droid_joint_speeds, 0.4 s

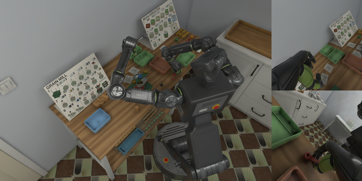R joints 99 -1 -115 74 -60 104 20, 411 -28 28, 0 0 -100, -66 -76 0, 11, tips 14 31 125, 24 57 125, 6 58 125, -10 40 65, -21 39 58. L joints 148 71 -114 108 99 -78 52, 445 315 319, 4 -26 -96, -99 -17 1, 23, tips 16 -21 107, 17 -73 107, 7 -43 74, -10 -40 66, -21 -39 60. Torso joints 339. Base. Camera -540 589 1287, 56 -16 -81, -29 -96 -1

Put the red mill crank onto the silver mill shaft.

[0.15, -0.06, 0.37, -0.08, -0.29, 0.47, -0.49, 1.00, 0.000, 0.007, -0.003, 0.000, -0.003, -0.001, 0.000, -0.004, -0.002, 0.000, 0.000, -0.007, 0.001, 0.003, -0.006, 0.00, 0.00, 0.00, 0.00, 0.00, 0.00, 0.00, 0.76, 0.000, 0.000, 0.000, 0.000, 0.000, 0.000, 0.000, 0.000, 0.000, 0.000, 0.000, 0.000, 0.000, 0.000, 0.000, 0.002, 0.000, 0.000, 0.000]
